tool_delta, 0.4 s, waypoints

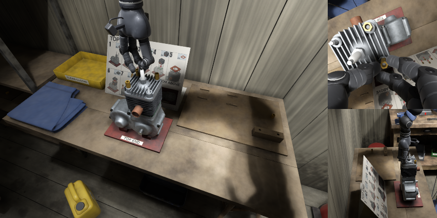R -84 303 471, -1 100 -1, -70 0 71, 0, tips 0 -14 176, 15 16 179, -15 0 174. Base. Camera 606, 0 74 68, 100 0 0

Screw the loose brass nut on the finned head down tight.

R499501501500500501518t500490500i500506499m500516504
